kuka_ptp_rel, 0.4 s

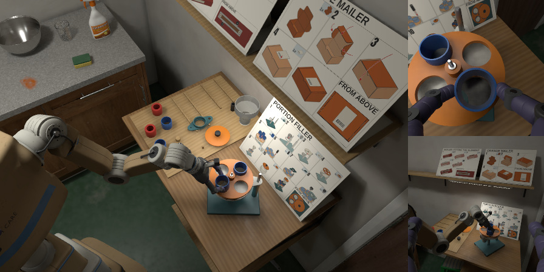R joints 81 42 -28 138 -51 4 -149, 284 -25 603, 18 98 -7, 98 -18 1, 126, tips 0 -74 146, 0 74 147. L joints 24 14 22 102 -16 -91 111, 503 508 212, 54 31 -78, 50 -87 0, 45, tips 0 31 145, 0 -31 146. Torso joints 681. Base. Camera 704 -8 1289, -27 51 -82, 89 46 0

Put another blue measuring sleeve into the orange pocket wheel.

L: PTP_REL {A1 -1.31, A2 -0.16, A3 -0.12, A4 0.41, A5 0.24, A6 0.86, A7 0.25}
L: GRIP(30.0)
